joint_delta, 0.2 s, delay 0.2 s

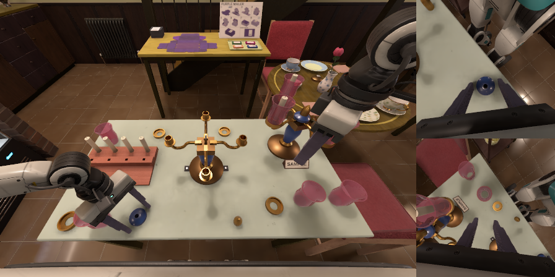R joints 101 62 -88 122 -79 97 -164, 370 -253 227, 0 0 -100, -71 71 0, 45. L joints 71 72 -102 130 -101 64 -63, 267 231 16, -13 -23 -97, -87 50 0, 72. Torso joints 348. Base. Head 0 50. Camera 147 0 552, 64 0 -77, 0 -100 0

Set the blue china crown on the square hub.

L499499500499498499500476 B500500500
